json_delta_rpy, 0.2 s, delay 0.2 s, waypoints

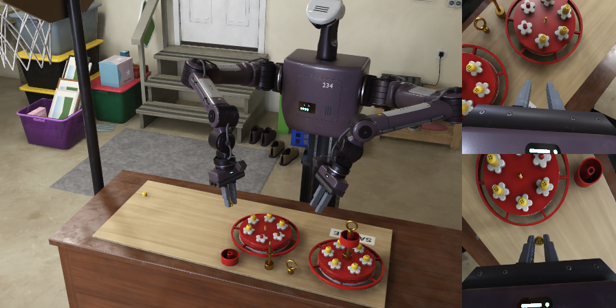R 555 -151 99, 7 19 -98, 92 -40 -1, 16. L 476 111 108, 27 -32 -91, -76 -65 0, 28. Base. Camera 1755 374 954, -81 -36 -46, -41 91 1

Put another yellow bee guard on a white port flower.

{"right": {"position": {"x": 47.0, "y": 82.2, "z": 0.9}, "rotation": {"roll": 0.0, "pitch": -0.4, "yaw": -5.5}, "grip": 0.00}, "left": {"position": {"x": -0.1, "y": 0.0, "z": 0.1}, "rotation": {"roll": 0.2, "pitch": 0.1, "yaw": 0.0}}, "base": {"forward": 0.3, "left": 0.0, "turn_left": 0.0}}
